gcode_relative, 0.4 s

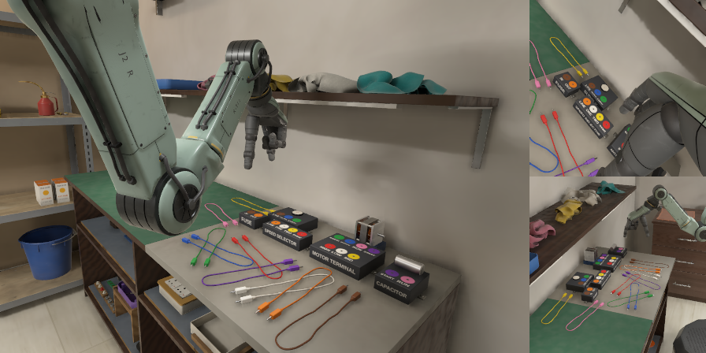R 602 24 311, 0 2 -100, 100 -2 0, 75, tips 20 -10 148, 20 117 150, 8 52 90, -13 49 80. Base. Camera -123 -340 468, 87 42 -25, 45 -89 3

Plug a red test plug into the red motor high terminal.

G91 G1 X28.2 Y36.8 Z-90.8 A9.6 B-1.7 C-9.6 S51.6
M100 (thumb) 0.2 14.2 0.4
M100 (index) -0.1 -14.5 -1.8
